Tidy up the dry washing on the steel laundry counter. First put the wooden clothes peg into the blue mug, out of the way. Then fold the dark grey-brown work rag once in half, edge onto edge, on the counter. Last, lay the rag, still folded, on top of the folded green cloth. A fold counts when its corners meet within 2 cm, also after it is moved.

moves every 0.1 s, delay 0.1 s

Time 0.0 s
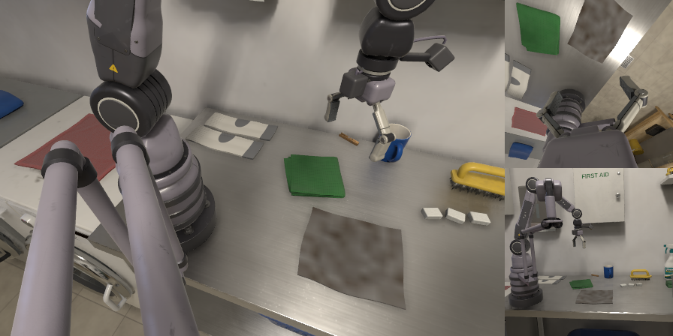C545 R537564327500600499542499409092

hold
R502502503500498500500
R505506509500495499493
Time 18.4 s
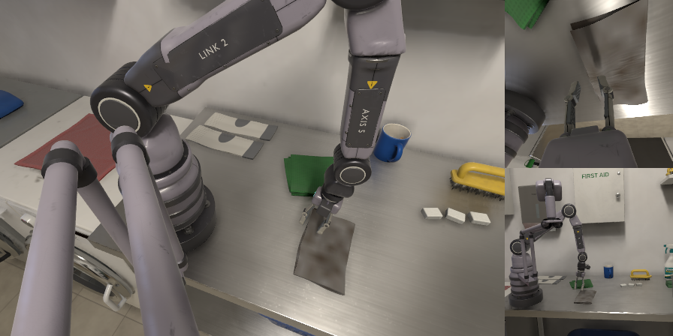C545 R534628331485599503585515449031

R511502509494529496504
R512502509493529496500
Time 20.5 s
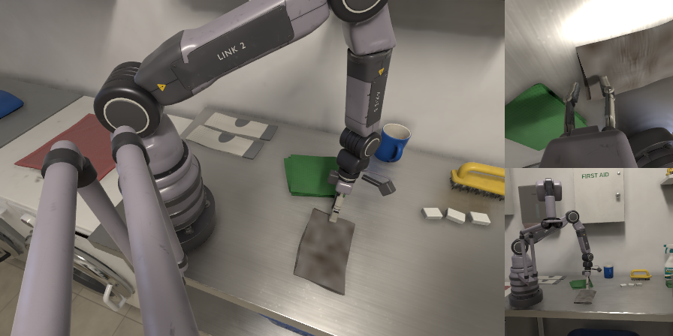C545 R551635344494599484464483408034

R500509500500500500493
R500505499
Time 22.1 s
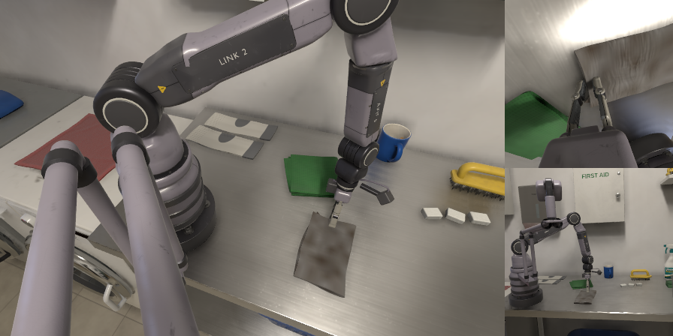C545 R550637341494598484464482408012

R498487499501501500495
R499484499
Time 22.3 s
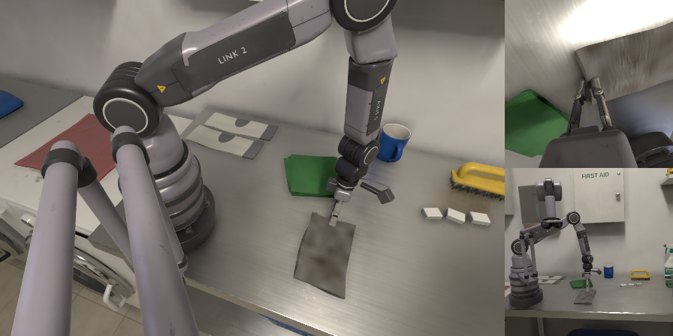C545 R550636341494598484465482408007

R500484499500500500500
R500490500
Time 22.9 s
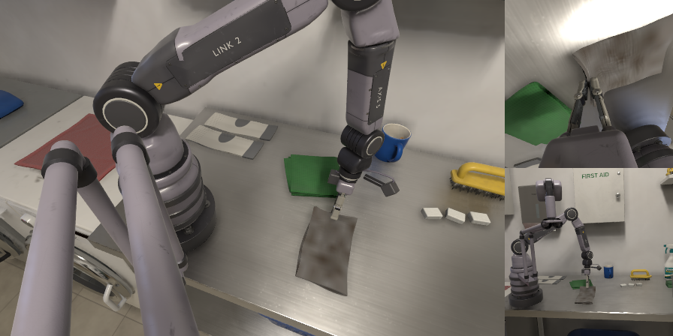C545 R550630340494599484464483408005

hold
R499490500502500499500
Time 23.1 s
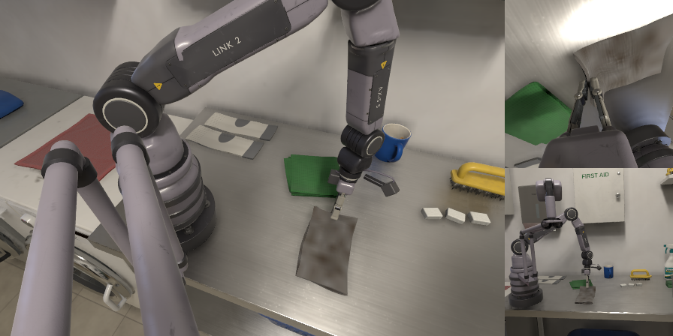C545 R550630340494599484464483408005

R497478500505500498500
R496467499509500497500
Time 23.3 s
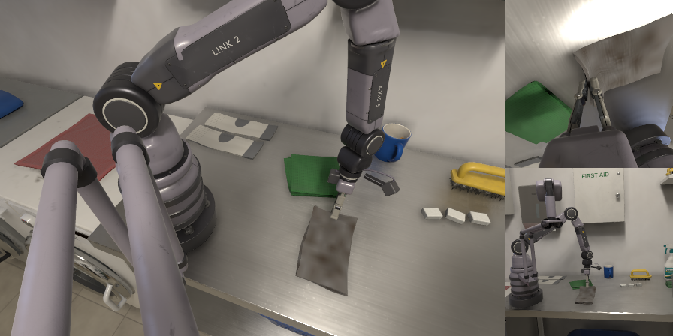C545 R549628340494599485464484408005

R494458499511499496500
R492455499510497496500
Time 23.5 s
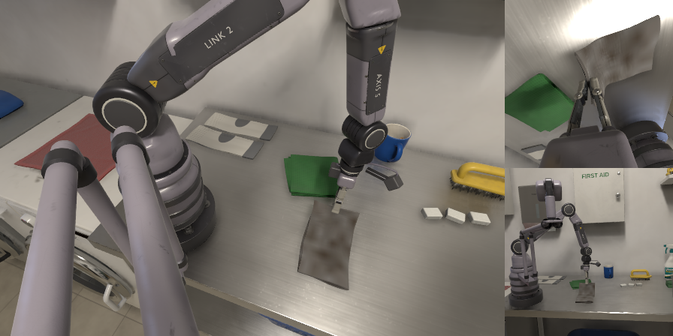C545 R548621340497600492464491407005

R490455500509492497500
R488458503507484499500
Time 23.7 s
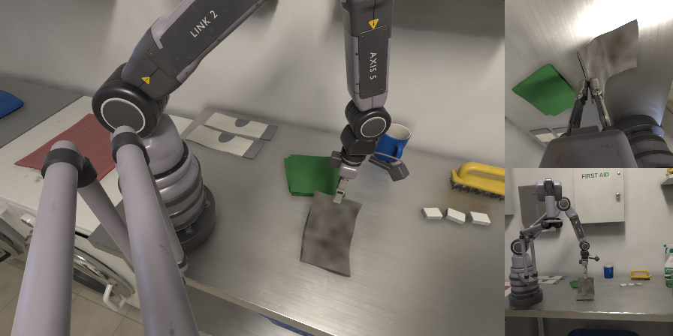C545 R547611340500600499465500406004

R488464509504479500500
R493477521502484500500
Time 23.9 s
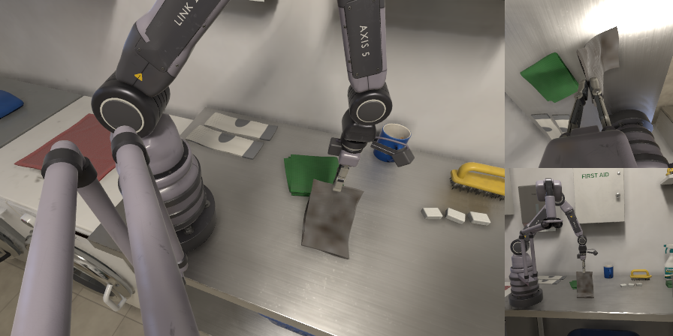C545 R544601341501600505476505403004

R498490533501493500500
R501498540
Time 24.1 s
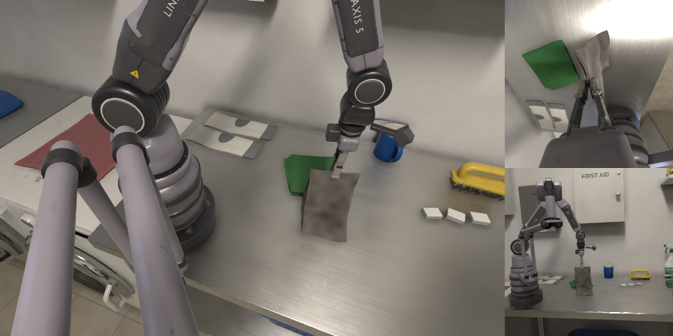C545 R542596345501600507489507401004

R503503542
R504508543
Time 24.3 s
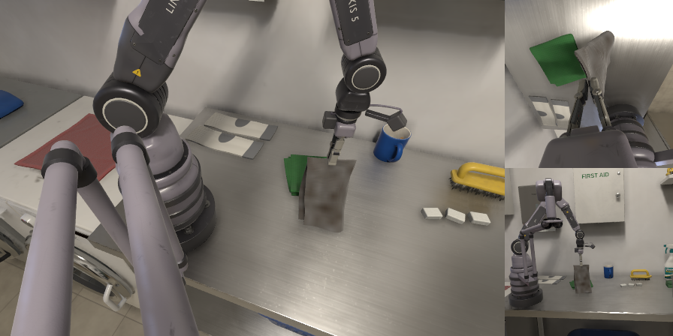C545 R543595354500600507490507401004

R504512542
R503518538
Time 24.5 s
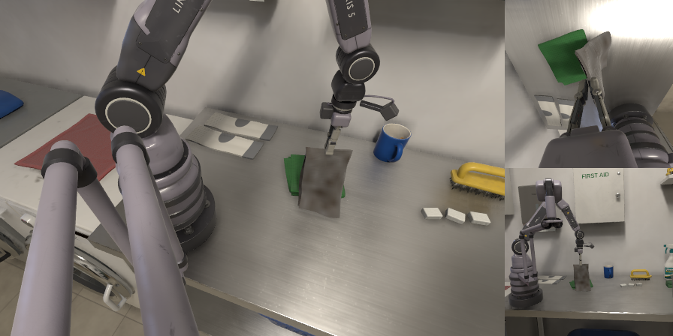C545 R544596363500600507490507401004

R503523535
R503526533
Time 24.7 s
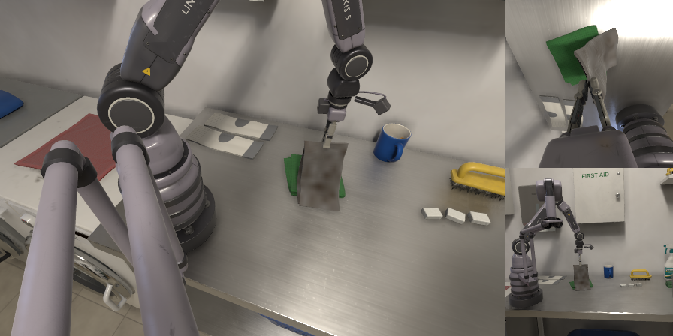C545 R544600372500600507490507401004

R503527531
R503528528
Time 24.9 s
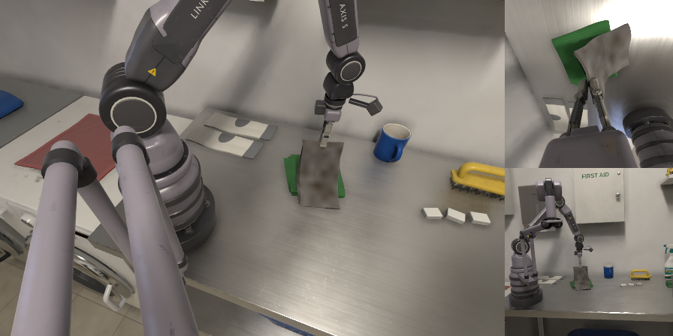C545 R545606379500600507490507401004

R502528525
R502527522
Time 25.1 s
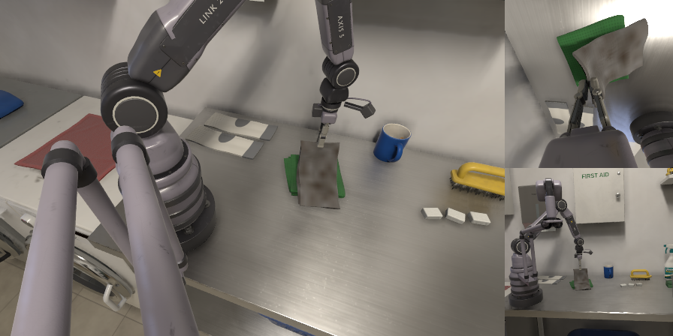C545 R546612386500600507490507401004

R502525520
R502521517
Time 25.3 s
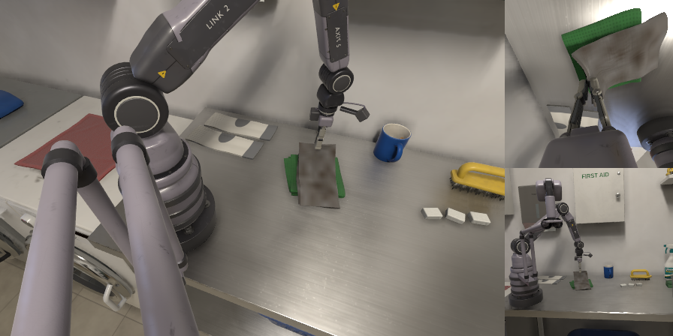C545 R546619391500600507490507401004

R501518515
R501516513
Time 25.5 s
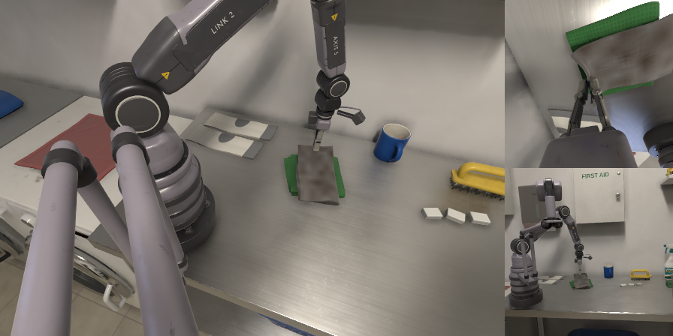C545 R546623395500600507490507401004

R501514510
R501508506
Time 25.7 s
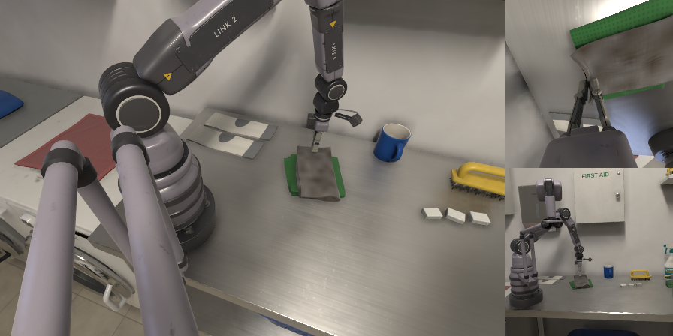C545 R547627398500600507490507401004

hold
R500501500
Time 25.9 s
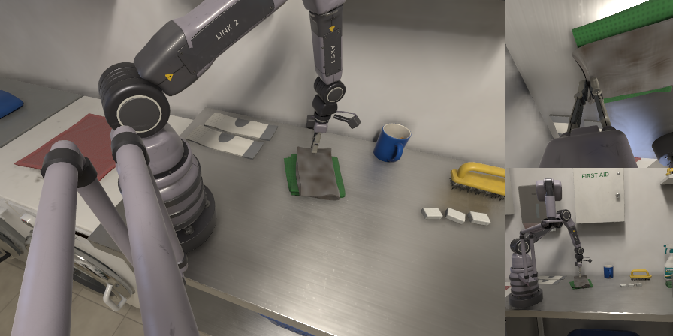C545 R547629399500600507490507401004

hold
hold
R500500500500500500510
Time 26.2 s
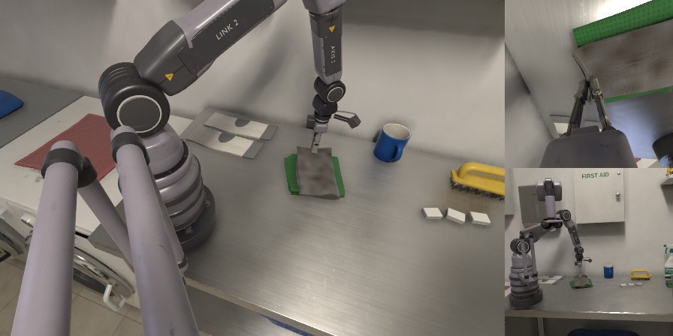C545 R547629399501600507490507401004

R500499500500500500522
R500497499
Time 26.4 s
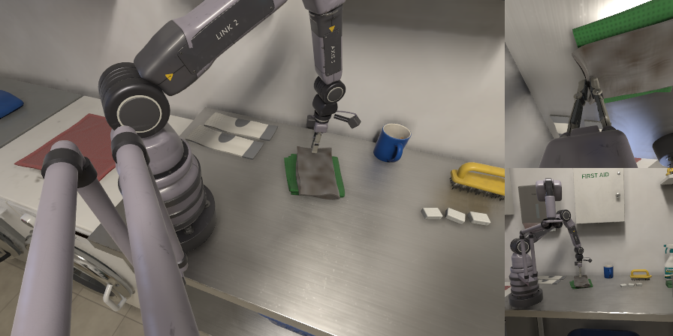C545 R547629399501600507490507401008

R499494499500500500517
R499486498
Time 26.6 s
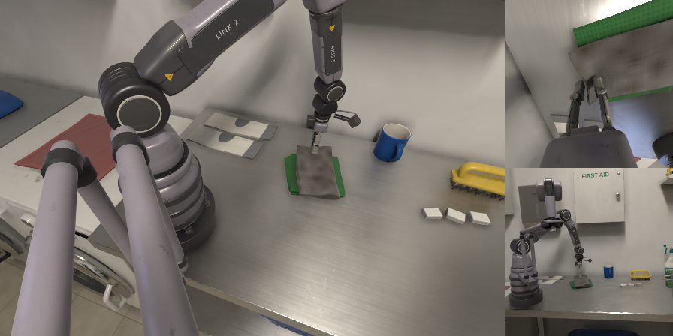C545 R547628399501600507490507401020

R499478496500500500512
R499471489
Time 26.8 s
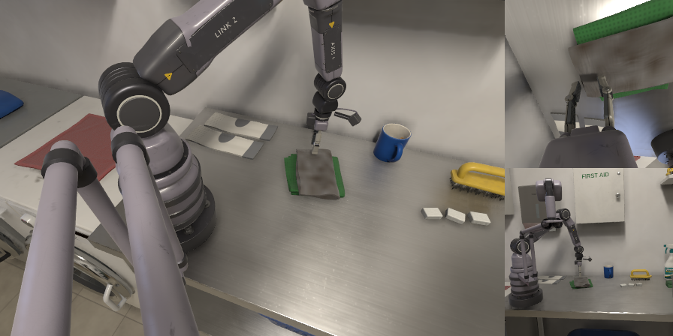C545 R547626399501600507490507401030

R499466483500500500523
R499465476
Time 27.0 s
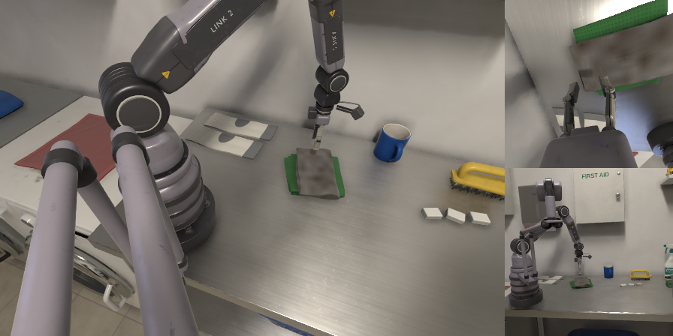C545 R546619397501600507490507401040

R499467470500500500524
R499471469
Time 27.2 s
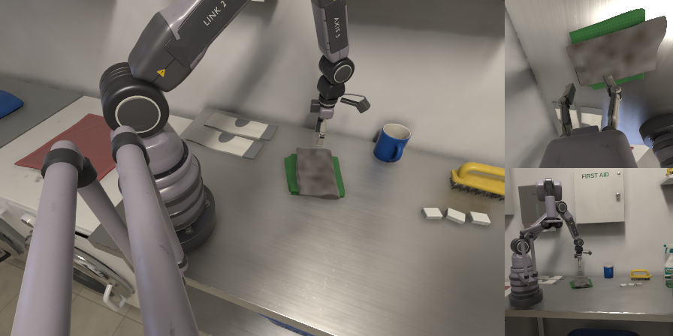C545 R546611392501600507490507401054

R499473472500499500513
R499479479
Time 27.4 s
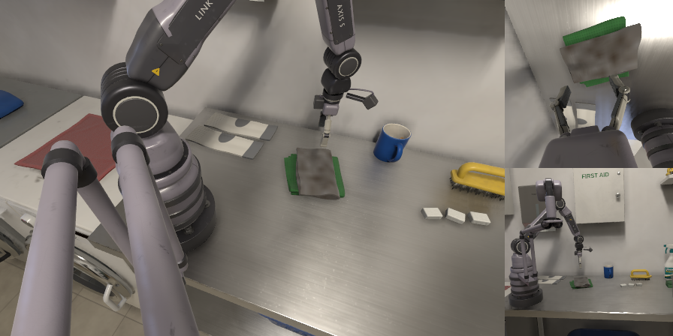C545 R546605385501600507490508401069

R499486486
R499493493
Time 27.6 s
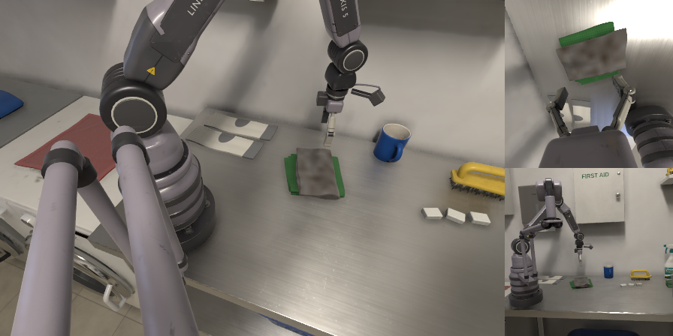C545 R546600380501600508491508401075

hold
hold
